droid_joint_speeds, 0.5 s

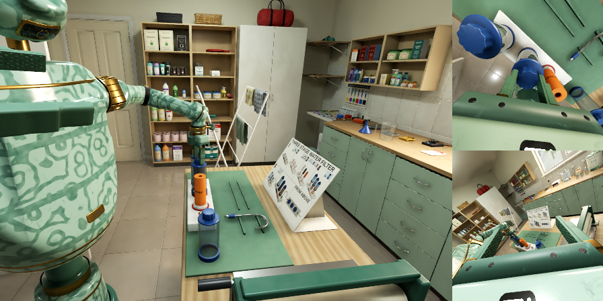R joints 16 61 26 130 -76 68 -18, 358 -246 588, 45 89 -7, 82 -44 -36, 110. L joints 112 105 -124 122 107 -97 -83, 266 484 222, 0 1 -100, 74 -68 -1, 40. Torso joints 466. Base. Camera 578 -452 608, -19 93 -33, 98 21 2

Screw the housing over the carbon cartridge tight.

[0.00, 0.00, 0.00, 0.00, 0.00, 0.00, 0.00, 0.00, -0.18, -0.04, 0.14, 0.01, 0.01, 0.04, 2.06, 0.53, -0.001, 0.000, 0.000, 0.000]
